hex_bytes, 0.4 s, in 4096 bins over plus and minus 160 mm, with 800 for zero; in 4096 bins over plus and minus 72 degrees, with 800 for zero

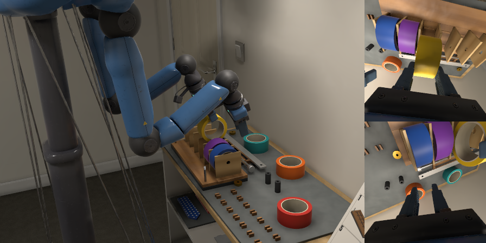R 168 604 1423, 24 90 37, -29 -30 91, 32. L 68 596 1551, 36 93 11, -30 0 95, 48. Base. Camera 814, -2 37 93, 100 7 0

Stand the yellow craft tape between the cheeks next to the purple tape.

800800800800800800AA08238008918028217FF999800800800
